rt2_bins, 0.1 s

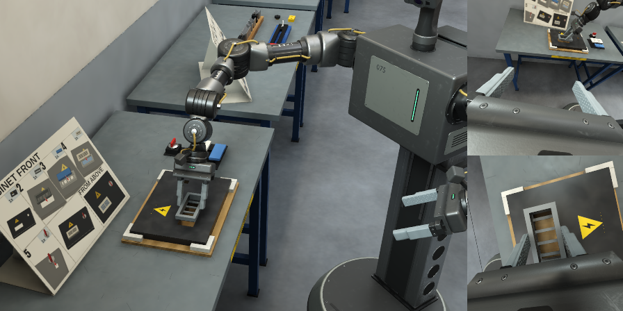R 711 -171 72, 33 33 -88, 70 -72 -1, 57. L 501 387 318, 50 -70 -51, -82 -57 -2, 110. Base. Camera 1262 941 1050, -44 -71 -55, -85 53 -1

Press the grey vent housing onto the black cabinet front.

0 128 128 128 128 128 128 153 128 128 128 128 128 128 0 128 128 128
